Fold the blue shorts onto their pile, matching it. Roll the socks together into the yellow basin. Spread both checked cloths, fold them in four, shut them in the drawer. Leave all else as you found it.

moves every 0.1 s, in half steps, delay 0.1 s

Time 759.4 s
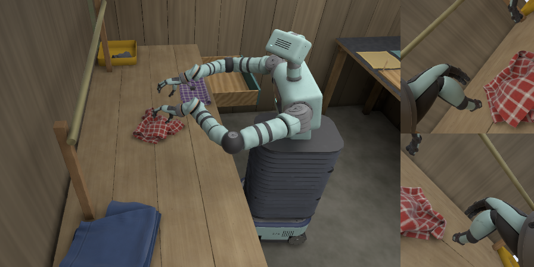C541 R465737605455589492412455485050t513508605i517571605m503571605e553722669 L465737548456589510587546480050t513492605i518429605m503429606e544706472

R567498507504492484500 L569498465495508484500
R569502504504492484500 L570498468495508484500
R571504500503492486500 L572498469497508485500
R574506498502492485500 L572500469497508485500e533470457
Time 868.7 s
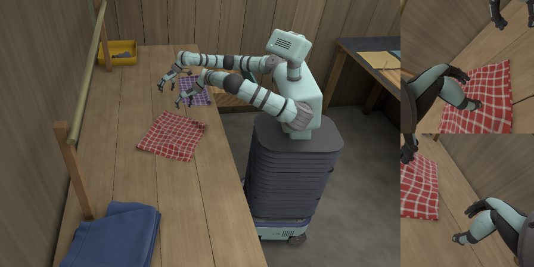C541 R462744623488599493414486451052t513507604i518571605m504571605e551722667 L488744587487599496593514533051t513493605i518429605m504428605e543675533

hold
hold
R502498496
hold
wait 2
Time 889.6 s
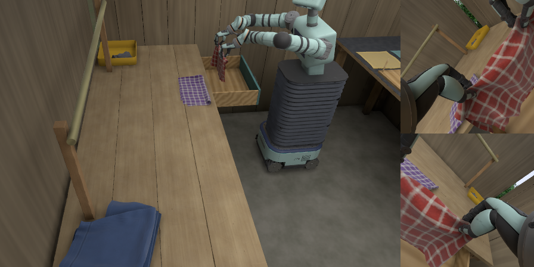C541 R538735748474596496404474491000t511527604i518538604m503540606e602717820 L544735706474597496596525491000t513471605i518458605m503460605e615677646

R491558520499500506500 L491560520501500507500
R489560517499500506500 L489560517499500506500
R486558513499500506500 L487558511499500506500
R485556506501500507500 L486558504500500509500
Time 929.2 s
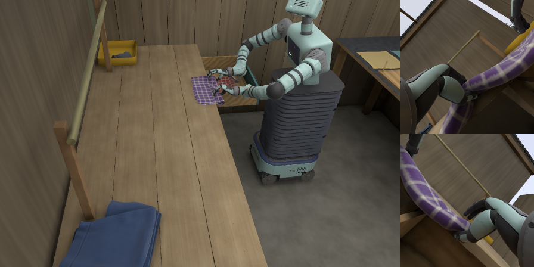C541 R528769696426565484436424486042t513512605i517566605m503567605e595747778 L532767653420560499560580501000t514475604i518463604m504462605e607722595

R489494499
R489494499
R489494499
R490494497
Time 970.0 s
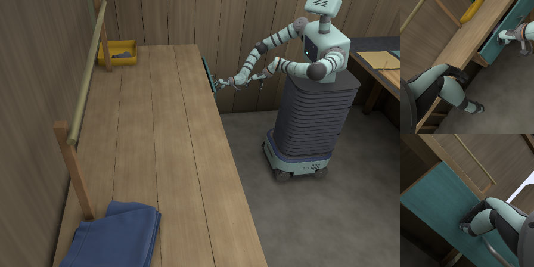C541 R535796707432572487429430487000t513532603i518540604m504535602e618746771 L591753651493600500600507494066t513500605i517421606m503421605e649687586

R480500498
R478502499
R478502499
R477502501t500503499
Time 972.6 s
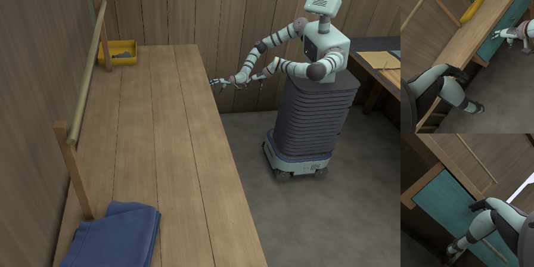C541 R539795708434574488427433487081t513488603i517598600m504600602e619746776 L591753651493600500600507494066t513500605i517421606m503421605e649687586

R539486508503500490500m499490504e501490530
R538482510503500490500t500501500i500495502
R537476511501500489500t500501501
R537472511501500489500t500501501
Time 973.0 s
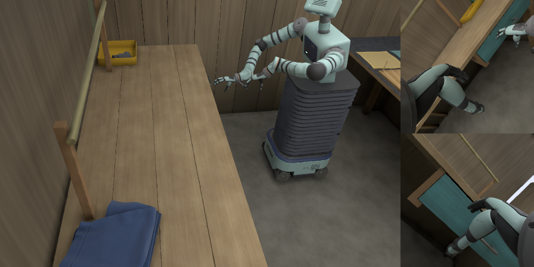C541 R548791710439579489423438486081t513488603i518590604m503591605e620744784 L591753651493600500600507494066t513500605i517421606m503421605e649687586

R534472512503500490500
R533470511501500489500
R532468513501500489500e497478526
R530468512503500490500
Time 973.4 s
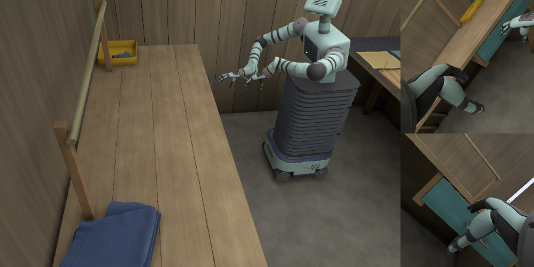C541 R555785712446584490418445485081t513489603i518589604m503590605e621741790 L591753651493600500600507494066t513500605i517421606m503421605e650687586

R526468510503498490500
R526468510501500489500
R524468511502500488500
R523466513502500488500
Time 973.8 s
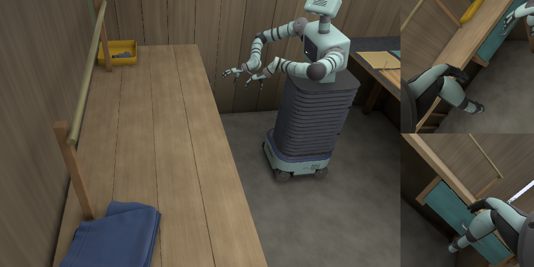C541 R561778715453588491414452484081t513489603i518589604m503590605e621737795 L591753651493600500600507494066t513500605i517421606m503421605e649687586

R523464513502500488500
R522464510502500488500e492472514
R520462509502500488500
R519460511502500488500
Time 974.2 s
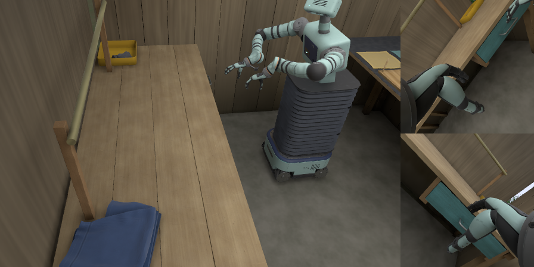C541 R566770717461592493410461483081t513489603i518589604m503590605e619732798 L591753651493600500600507494066t513500605i517421606m503421605e649687586

R518460512502500488500
R517458511502500488500
R515460510502500488500
R511466509503500490500
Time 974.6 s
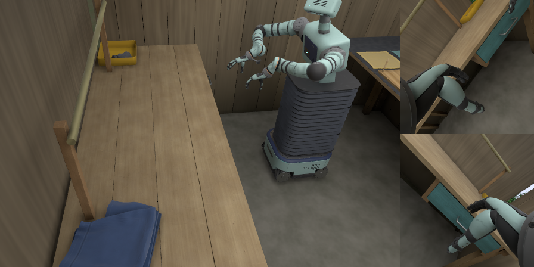C541 R570761720470595494406470482081t513489603i518589604m503590605e619726801 L591753651493600500600507494066t513500605i517421606m503421605e649687586

R508474507501500494500
R504488505
R502496501501500498500
hold
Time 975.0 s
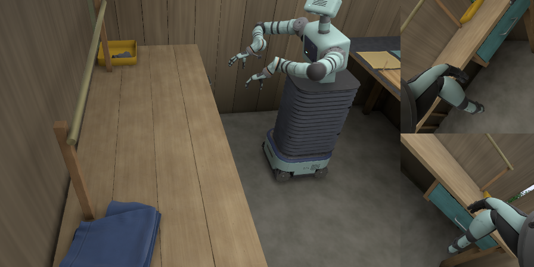C541 R571757721474597495405474482081t513489603i518589604m503590605e618723802 L591753651493600500600507494066t513500605i517421606m503421605e649687586

hold
hold
hold
hold
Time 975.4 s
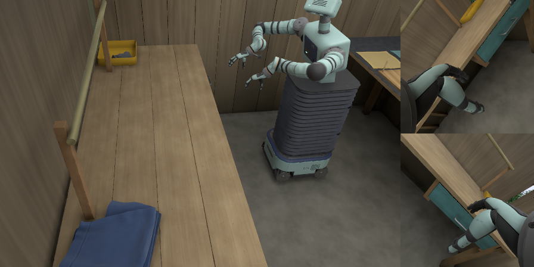C541 R571757721475597495405474482081t513489603i518589604m503590605e618723802 L591753651493600500600507494066t513500605i517421606m503421605e649687586

hold
hold
hold
hold
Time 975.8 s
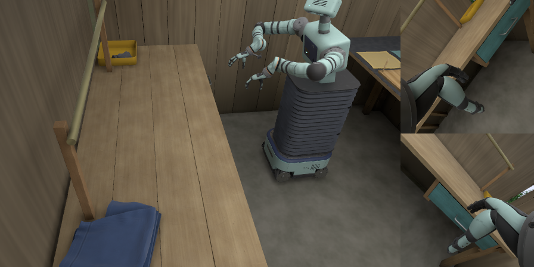C541 R571757721475597495405474482081t513489603i518589604m503590605e618723801 L591753651493600500600507494066t513500605i517421606m503421605e649687586

hold
hold
hold
hold
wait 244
done
